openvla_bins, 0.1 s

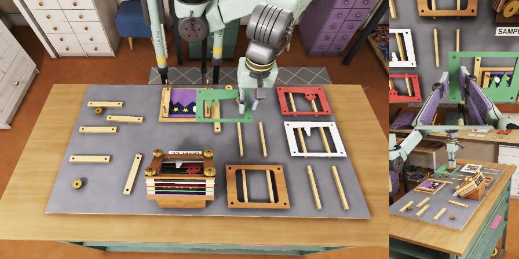R 152 -73 660, 3 53 84, -100 -1 4, 21. Base. Camera 1508, -2 -53 -85

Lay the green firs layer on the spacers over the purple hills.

113 119 134 128 128 128 33 128 128 128
